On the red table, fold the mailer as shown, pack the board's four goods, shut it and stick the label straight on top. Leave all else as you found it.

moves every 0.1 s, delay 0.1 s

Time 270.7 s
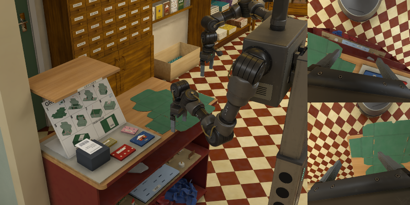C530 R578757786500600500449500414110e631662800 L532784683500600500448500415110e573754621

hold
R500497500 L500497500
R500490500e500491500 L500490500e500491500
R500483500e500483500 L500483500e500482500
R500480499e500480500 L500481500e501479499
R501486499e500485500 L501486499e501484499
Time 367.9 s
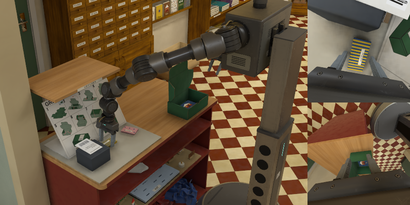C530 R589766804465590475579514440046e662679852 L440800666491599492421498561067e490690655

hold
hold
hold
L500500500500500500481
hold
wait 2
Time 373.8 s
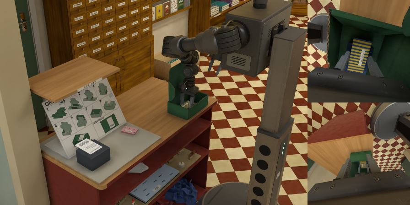C530 R589766804465590475579514440046e662679852 L547797756492599490421500562059e523692724

L500497500
L500486500
L500473499
L502461493502500499500
L504457484503500497500
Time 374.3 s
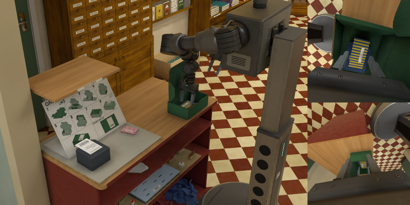C530 R589766804465590475579514440046e662679852 L547790756492599490422500562060e521689724

L506466468505500495500
L505479454506500494500
L496490446505500495500e463496457
L486494445503499497500
L477496447501498499500
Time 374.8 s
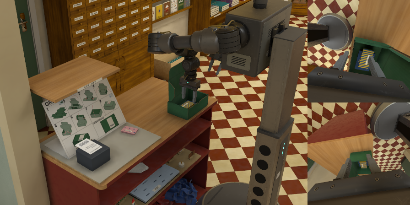C530 R589766804465590475579514440046e662679852 L548777737499600499421500562060e505682710

L471498453500494499500
L463501462500485499500
L457503472500476500500
L455505481500471500500e484494456
L456506486500469500500
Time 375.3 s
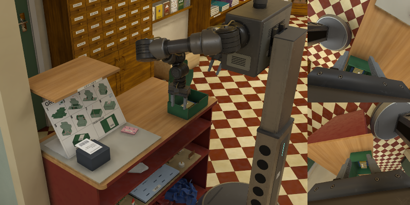C530 R589766804465590475579514440046e662679852 L532777717500600500409500542060e492680684

L456506488500469500500
L457506488499469500500
L457505489500469500500
L456505488500468500500
L456505488500469500500
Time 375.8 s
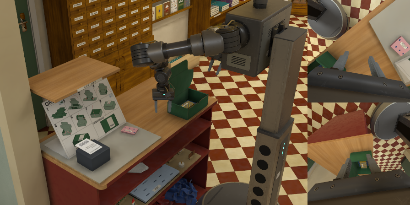C530 R589766804465590475579514440046e662679852 L510780711500600500401500489060e488678666

L456506488500469500500e498498479
L457506488500469501500e499499483
L458505489500469501500e500501485
L457505488500469500500e500501488
L457506488500469500500
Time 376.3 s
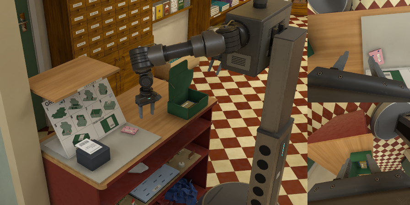C530 R589766804465590475579514440046e662679852 L488783705500600500421500439060e487678655

L457506488500469501500
L459505489500470501500
L466504491500476500500
L476503493500483500500
L487501497500491501500
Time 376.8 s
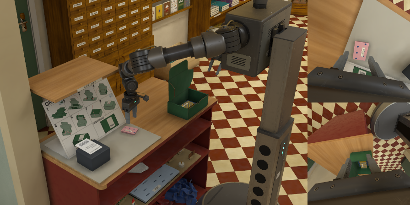C530 R589766804465590475579514440046e662679852 L469786699501600500458500409060e488680653

hold
hold
hold
hold
L500507499500500500512
L500514499
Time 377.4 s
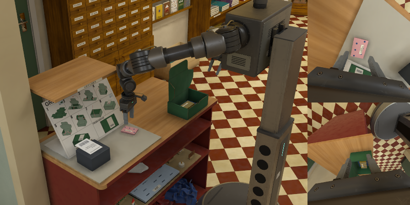C530 R589766804465590475579514440046e662679852 L467786698500600500463500407060e488681653

L501522499
L501526499
L500525499
L500521499
L500517499
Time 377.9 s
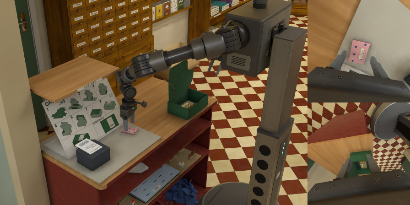C530 R589766804465590475579514440046e662679852 L467796698500600499463500407072e490688656

L500513500
L500508500
hold
hold
hold
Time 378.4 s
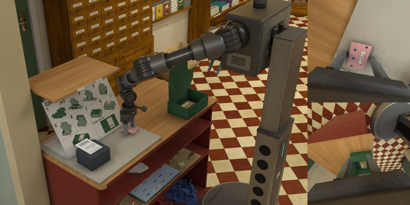C530 R589766804465590475579514440046e662679852 L467802698500600500463500407072e491692658

hold
L500500500500500500497
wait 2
L500500500500500500497
hold
L501499500500500500497
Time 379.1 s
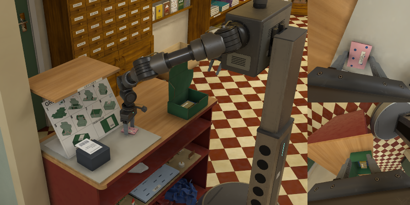C530 R589766804465590475579514440046e662679852 L467802698500600500463500407066e491692658

hold
L500500500500500500497
hold
L500500500500500500497
hold
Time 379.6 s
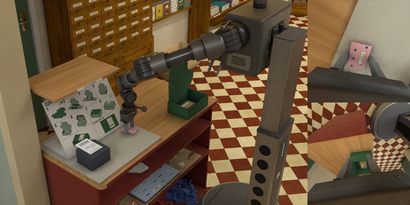C530 R589766804465590475579514440046e662679852 L467802698500600500463500407057e491692658

L500499499500500500497
hold
L500500500501500500497
hold
L500500500500500500500
